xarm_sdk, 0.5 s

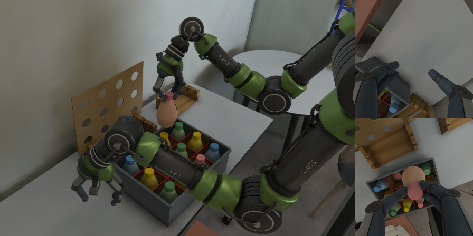R 578 -62 281, -1 -1 -100, -45 -89 1, 21, tips 0 -19 144, 12 19 146, -12 19 146. L 559 339 186, 0 0 -100, 87 49 0, 60, tips 0 39 146, 12 -38 147, -12 -38 146. Base. Camera 170 751 898, 32 -72 -62, -88 -47 8
right.set_servo_cartesian([578.4, -62.4, 281.0, 179.5, 0.2, -26.9])
right.set_gripper_position(140)
right.move_thumb(0.0, -19.0, 144.3)
right.move_index(11.5, 18.6, 146.2)
right.move_middle(-11.5, 19.0, 146.0)
left.set_servo_cartesian([558.6, 339.5, 185.6, -179.9, 0.0, 119.1])
left.set_gripper_position(403)
left.move_thumb(0.0, 38.8, 145.6)
left.move_index(11.5, -38.2, 146.6)
left.move_middle(-11.5, -37.9, 146.5)
base.move(0.0, 0.0, 0.0)

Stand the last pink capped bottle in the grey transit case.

right.set_servo_cartesian([582.2, 44.8, 270.8, 180.1, 0.2, -22.3])
right.set_gripper_position(42)
right.move_thumb(0.0, -8.2, 140.2)
right.move_index(11.5, 9.6, 142.8)
right.move_middle(-11.5, 10.4, 143.4)
left.set_servo_cartesian([558.6, 340.0, 185.4, -179.9, 0.0, 119.1])
left.set_gripper_position(405)
left.move_thumb(0.0, 38.7, 145.6)
left.move_index(11.5, -37.6, 147.2)
left.move_middle(-11.5, -37.7, 147.1)
base.move(0.1, 0.2, 0.0)
